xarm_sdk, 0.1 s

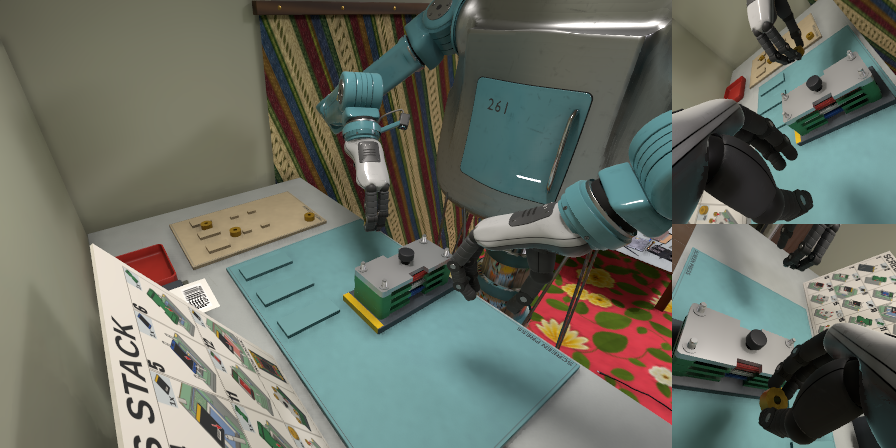R 391 -82 126, 0 -1 -100, 51 86 -1, 18, tips 15 29 124, 24 63 125, 6 63 125. L 414 171 152, 0 0 -100, -34 94 0, 33, tips 15 -23 125, 24 -71 126, 7 -71 125. Base. Camera 752 323 443, -49 -70 -52, -82 57 0
right.set_servo_cartesian([390.8, -81.9, 126.3, -179.7, 0.3, 149.1])
right.set_gripper_position(163)
right.move_thumb(15.2, 29.5, 124.2)
right.move_index(23.7, 62.7, 125.0)
right.move_middle(6.4, 63.2, 124.8)
left.set_servo_cartesian([414.1, 171.2, 151.6, -180.0, 0.2, -160.2])
left.set_gripper_position(290)
left.move_thumb(15.4, -23.1, 124.5)
left.move_index(23.9, -70.9, 125.9)
left.move_middle(6.6, -70.8, 125.4)
base.move(0.0, 0.0, 0.0)

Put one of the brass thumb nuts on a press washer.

right.set_servo_cartesian([356.2, -30.7, 127.3, -180.1, 0.0, 160.6])
right.set_gripper_position(33)
right.move_thumb(16.2, 41.3, 121.0)
right.move_index(22.8, 57.1, 123.3)
right.move_middle(6.3, 57.6, 122.5)
left.set_servo_cartesian([414.3, 171.3, 151.3, -179.9, 0.2, -160.2])
left.move_thumb(15.4, -23.2, 124.5)
left.move_index(23.8, -71.6, 125.9)
left.move_middle(6.6, -70.6, 125.3)
